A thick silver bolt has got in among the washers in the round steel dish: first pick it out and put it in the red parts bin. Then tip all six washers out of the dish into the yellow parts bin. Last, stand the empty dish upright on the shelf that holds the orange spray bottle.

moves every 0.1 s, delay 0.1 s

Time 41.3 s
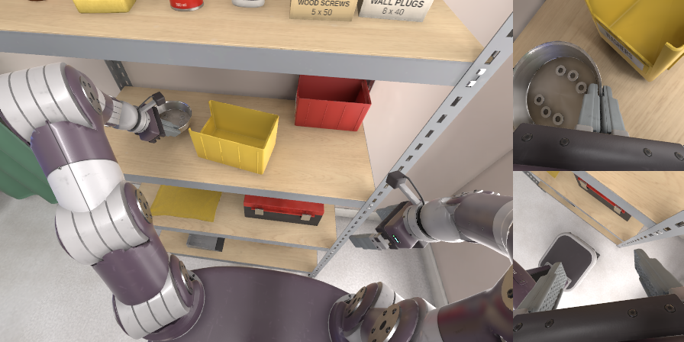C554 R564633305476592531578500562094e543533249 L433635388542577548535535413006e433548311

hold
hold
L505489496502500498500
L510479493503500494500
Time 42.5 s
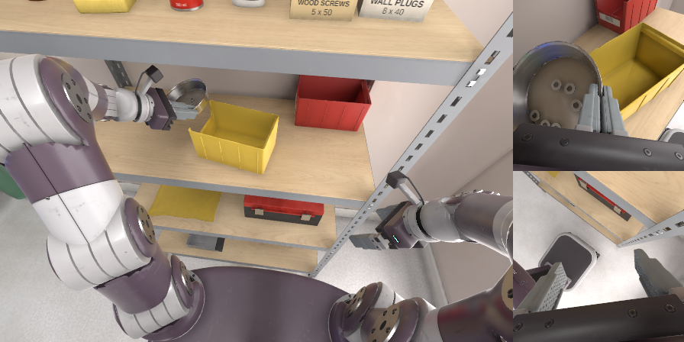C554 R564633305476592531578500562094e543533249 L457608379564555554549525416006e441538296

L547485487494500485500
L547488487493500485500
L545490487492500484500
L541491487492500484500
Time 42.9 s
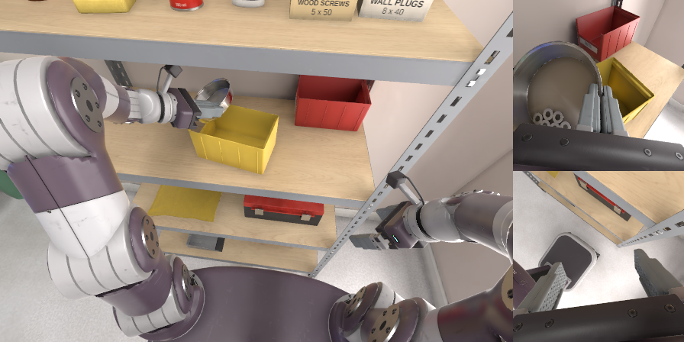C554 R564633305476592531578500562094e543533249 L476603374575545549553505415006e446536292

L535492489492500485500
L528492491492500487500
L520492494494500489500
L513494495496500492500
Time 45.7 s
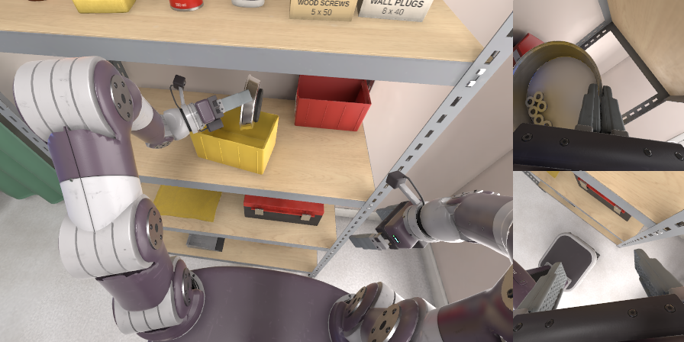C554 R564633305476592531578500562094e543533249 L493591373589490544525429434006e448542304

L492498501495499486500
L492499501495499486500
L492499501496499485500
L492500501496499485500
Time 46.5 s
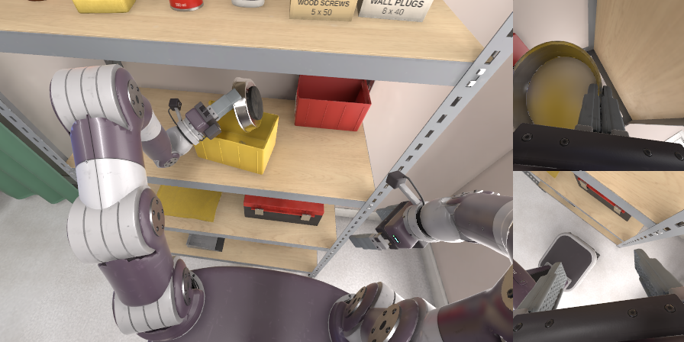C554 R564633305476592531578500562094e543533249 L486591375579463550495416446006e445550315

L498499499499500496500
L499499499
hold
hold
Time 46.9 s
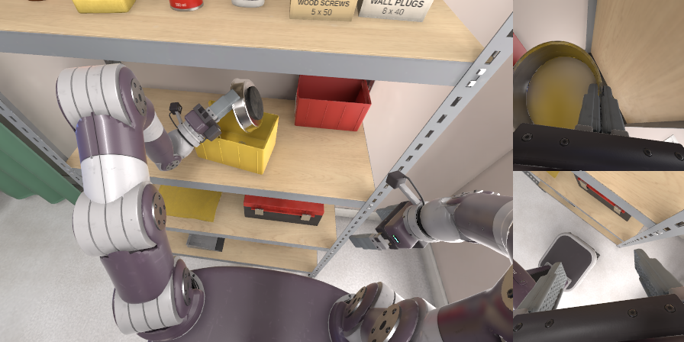C554 R564633305476592531578500562094e543533249 L485591375577461550492416447006e445552317

hold
L500498498500500499500
L501498498
hold
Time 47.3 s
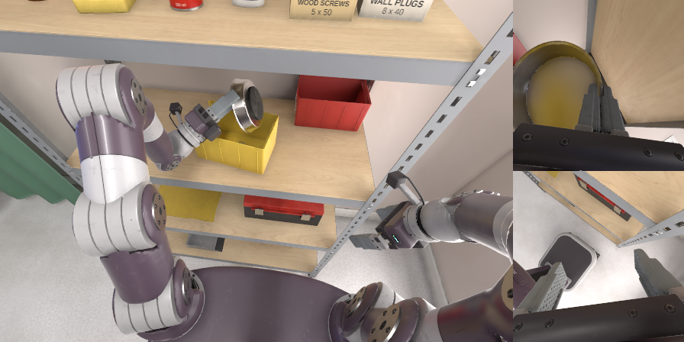C554 R564633305476592531578500562094e543533249 L485591375577461551491415447006e445552317

hold
hold
L496494494502500502500
L492489489504500506500
R500499498 L488485483505500510500
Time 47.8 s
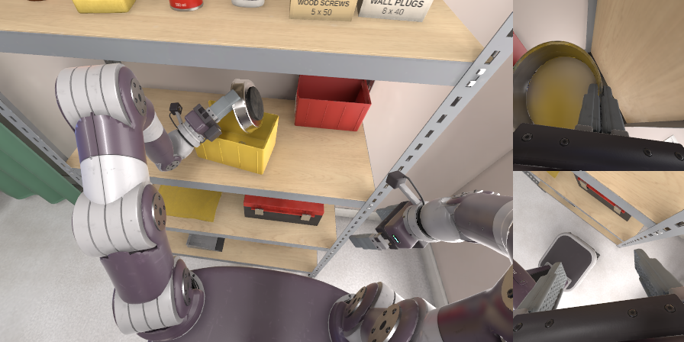C554 R563633305476592531578500562094e543533249 L485591374577462550493416447006e445551316

L484483479506500513500
L482483476507500515500
L481485474507500516500
L480489473507500517500
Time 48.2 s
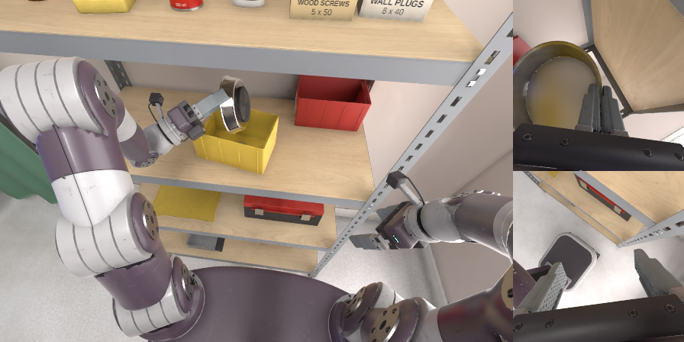C554 R564633305476592531578500562094e543533249 L479585366584473548508419441006e441542304

L480494473506501518500
L480497474505501518500
L480500475505500518500
L481502475505500518500
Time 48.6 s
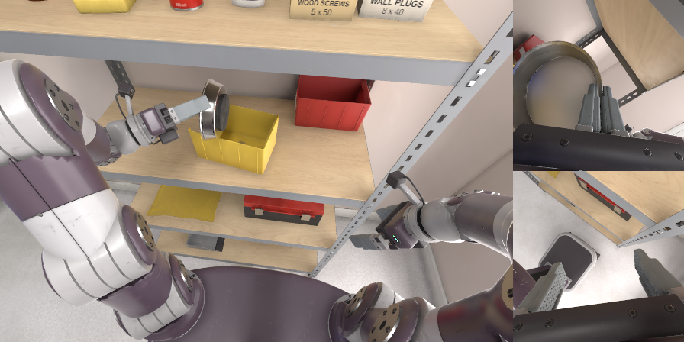C554 R564633305476592531578500562094e543533249 L470583355588492546528429435006e441536289

L481502475505501519500
L482501476504501519500
L482501477504500519500
L482501477504500519500
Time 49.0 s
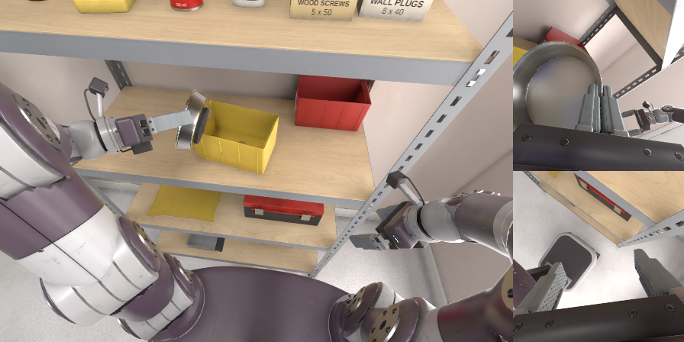C554 R564633305476592531578500562094e543533249 L461584345587514546545443432006e445533277

L481501477503501519500
L481500477503501519500
L481500478503500519500
L482500478503500519500
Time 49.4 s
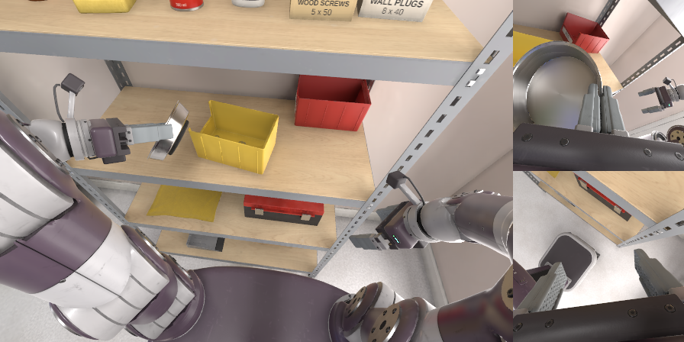C554 R564633305476592531578500562094e543533249 L453585335581535547559460430006e452531269

L482499478503500519500
L481499478503501519500
L481498478502501519500
L483498479502500518500
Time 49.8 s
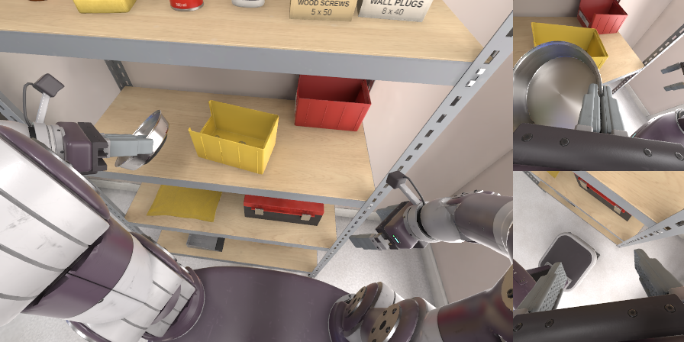C554 R564633305476592531578500562094e543533249 L444585325566556550568483429006e463531263

L484498481502500516500
L487498486501500513500
L491498490500500510500
L495498495
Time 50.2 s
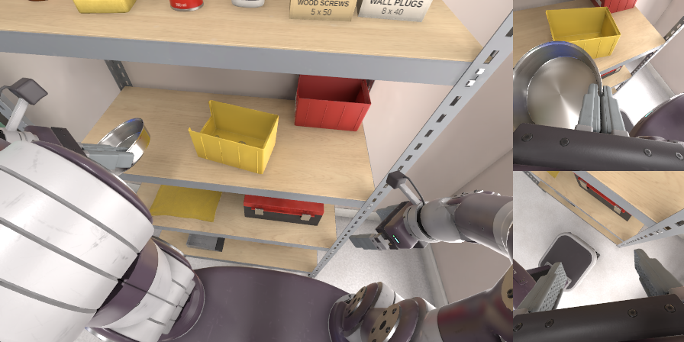C554 R564633305476592531578500562094e543533249 L438584318554567551570497429006e468532261

L498499498501501502500
hold
hold
hold
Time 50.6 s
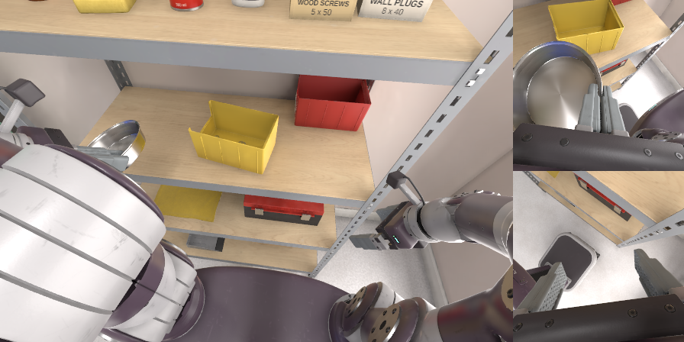C554 R564633305476592531578500562094e543533249 L437584317551569551570501429006e469532261

L500498500501500501500
R500499500 L500497500
R500495500e501494501 L500494500e501496499
R500490500e501488501 L500489501e501490499
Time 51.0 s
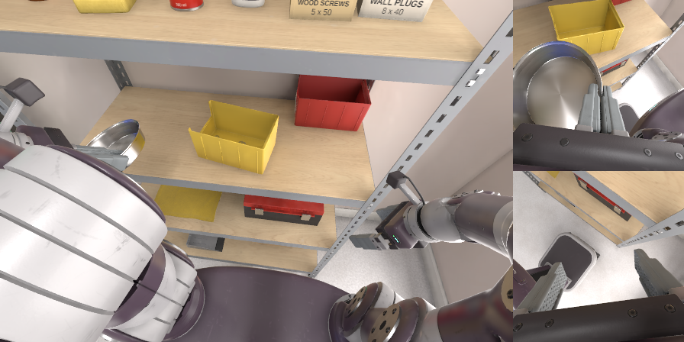C554 R563633305476592531578500562094e543533249 L437584317551569551570501429006e470532261

R501485500e501484501 L500484501e501484499
R500480500e500481500 L500480500e501481499
R500475500e498479498 L500475499e501479499
R500473500e497479497 L500472499e502478499
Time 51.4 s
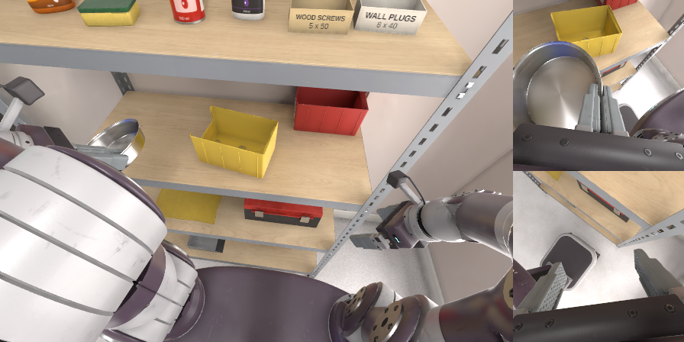C554 R563632305476592531578500562094e543532249 L437583317551569551570501429006e470532261

R501474500e498478498 L500473500e501478499
R501478500e500478500 L500477500e501478499
R500479500e501478501 L501478501e501478500
R500478500e500478500 L501477500e501478499
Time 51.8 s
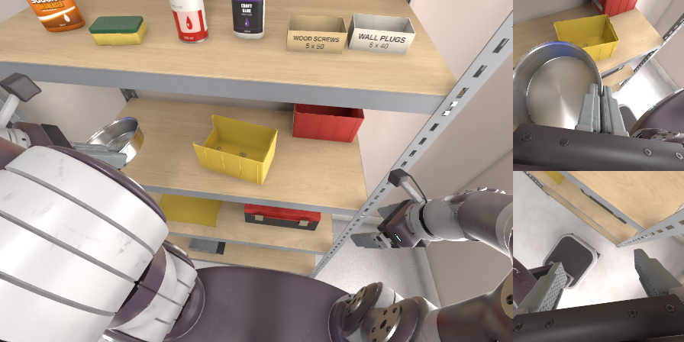C554 R564631305476592531578499562094e542534248 L437582317551569551570501429006e470534261

R500477500e500478500 L500476500e501478500
R500477500e500478500 L500476500e500478500
R500479500e501478501 L500478500e500478500
R500478500e501478501 L500478500e501478500
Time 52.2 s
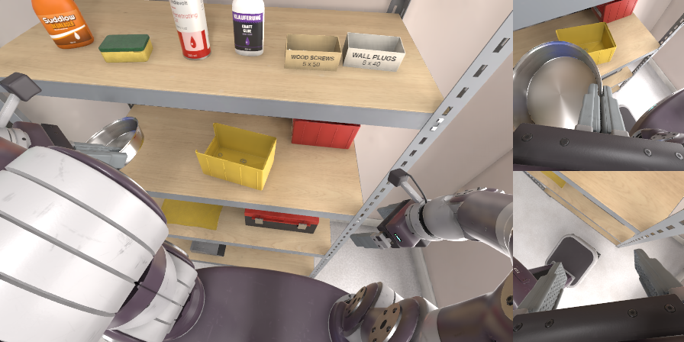C554 R564631305476592531578500562094e542534248 L437582317551569551570501429006e470534261

R501478500e500478500 L500477500e501478500
R501477500e500478500 L500476500e501478500
R500477500e500478500 L500477500e501478500
R500478500e500478500 L500477500e501478500
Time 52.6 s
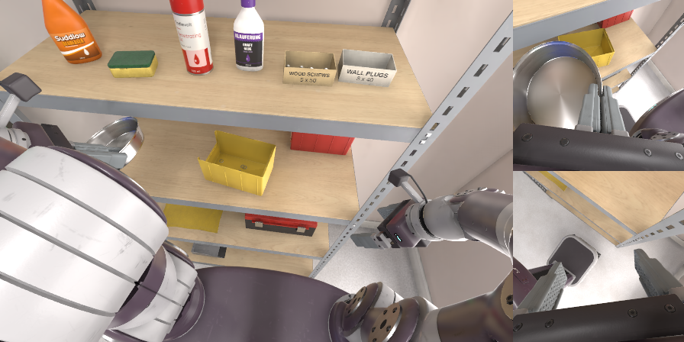C554 R564631305476592531578500562094e542532248 L437582317551569551570501429006e470532261

R500479500e501478501 L500478500e501478500
R500479500e501478501 L500478500e501478500
R500479500e501478501 L500478500e501478500
R501477500e500478500 L500476500e501478499
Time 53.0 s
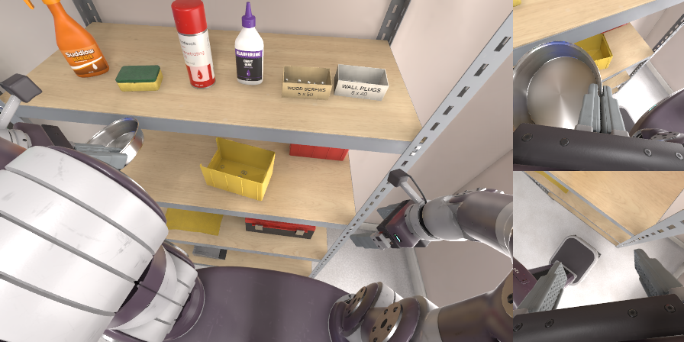C554 R563631305476592531578500562094e542532249 L437583317551569551570501429006e470532261

R501477500e500478500 L500477500e501478499
R500479500e501478501 L500478500e501478499
R500483500e503478503 L501482500e500478500
R500488500e503483504 L501487500e500483500
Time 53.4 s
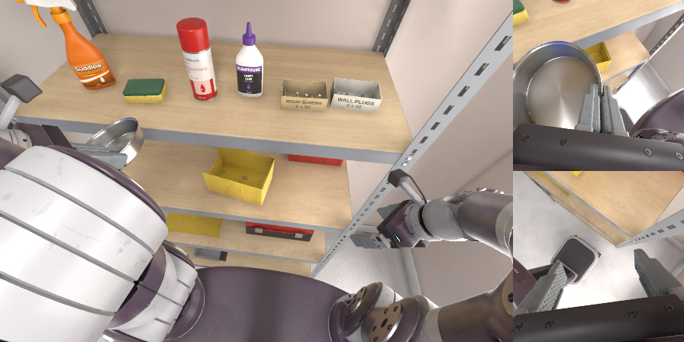C554 R564632305476592531578500562094e542534249 L437583317551569551570501429006e470533261

R500493500e502491502 L500492500e500490500
hold
hold
hold
R501499500 L499498507501500504500
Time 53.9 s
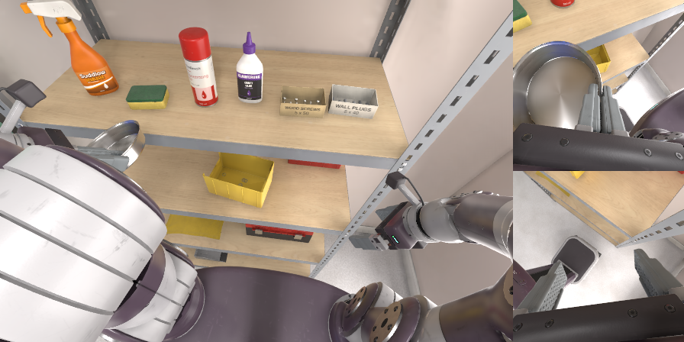C554 R563633305476592531578500562094e543533250 L437584317551569551570501429006e470532261

L498497515502501507500
L497496524503501510500
L496495531504501513500
L495494539504502514500
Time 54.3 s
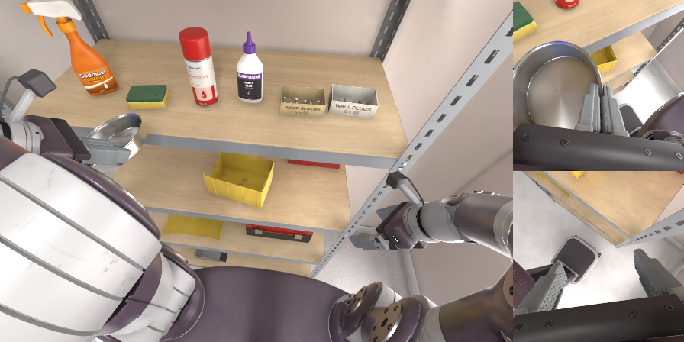C554 R564633305476592531578500562094e543533250 L436584324544574552568510428006e468532258

L496493545505502514500
L498493550505502512500
L500493551505501511500
L502493552504501508500
